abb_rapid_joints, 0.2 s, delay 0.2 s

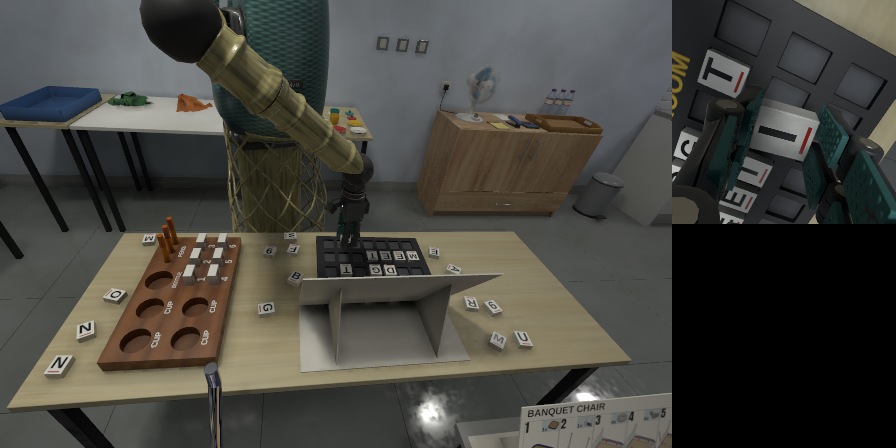R joints 101 12 48 113 -95 -50 20, 557 58 106, -1 -1 -100, -98 20 1, 41. Torso joints 832. Base. Camera 1206 -333 705, -71 38 -59, 41 91 9
MoveAbsJ [100.6,12.4,48.3,113.1,-95.2,-50.2,20.1], vmax, fine, tool0;
g_MoveTo 41.1;
Set_torso [831.6];
Set_base [0.0,0.0,0.0];

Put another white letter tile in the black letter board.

MoveAbsJ [96.1,7.8,48.5,106.4,-96.0,-49.4,28.5], vmax, fine, tool0;
g_MoveTo 31.4;
Set_torso [830.5];
